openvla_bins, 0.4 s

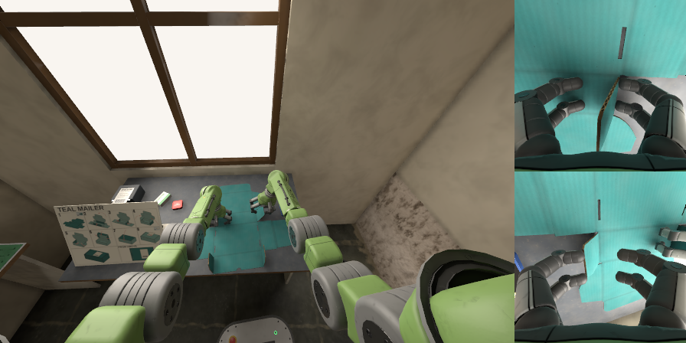R 14 211 929, -32 69 64, -94 -14 -32, 41, tips 19 -27 128, 18 30 130, -18 30 130, -18 -27 127. L -206 279 949, 0 70 71, -99 11 -10, 45, tips 18 31 131, 18 -30 130, -18 -30 131, -18 30 130. Base. Camera 868, 0 -71 -70

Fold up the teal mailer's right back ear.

94 133 126 128 128 128 81 128 127 130 128 128 128 128 128 128 128 126 131 127 128 128 128 128 128 98 128 128 128 128 128 128 128 128 128 128 128 128 128 128 128
